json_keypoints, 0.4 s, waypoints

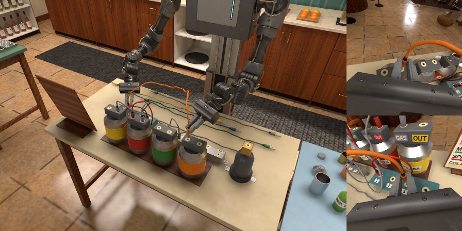R 540 -292 129, 74 43 -51, 50 -87 0, 14. L 666 134 247, 79 -35 -50, -40 -92 -1, 14. Base. Camera 1361 451 935, -67 -38 -63, -50 87 0
{"right": {"points": [451.3, -343.3, 191.1, 531.9, -277.0, 129.4, 549.0, -306.6, 129.4]}, "left": {"points": [570.8, 175.9, 306.6, 659.2, 118.8, 246.5, 672.9, 150.0, 246.7]}, "base": [0.0, 0.0, 0.000]}

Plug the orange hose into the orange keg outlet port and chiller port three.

{"right": {"points": [452.7, -342.8, 188.9, 536.7, -282.5, 127.2, 546.9, -300.0, 127.2]}, "left": {"points": [571.5, 174.5, 304.5, 662.7, 123.7, 244.4, 670.9, 142.4, 244.5]}}
